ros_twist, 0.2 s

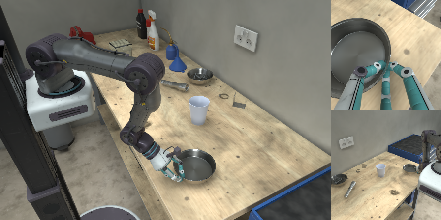R 332 -282 28, 49 -51 -71, -87 -30 -39, 0, tips 0 -9 123, 3 1 121, -4 3 120. Camera 63 -764 711, 34 74 -58, 90 -44 -3

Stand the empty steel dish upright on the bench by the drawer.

twist: {linear: {x: 0.004, y: 0.004, z: 0.000}, angular: {x: 0.02, y: -0.02, z: -0.01}}
gripper: {position: 0.033}
thumb: {thumb_x: 0.000, thumb_y: 0.000, thumb_z: 0.000}
index: {index_x: 0.000, index_y: 0.000, index_z: 0.000}
middle: {middle_x: 0.000, middle_y: 0.000, middle_z: 0.000}
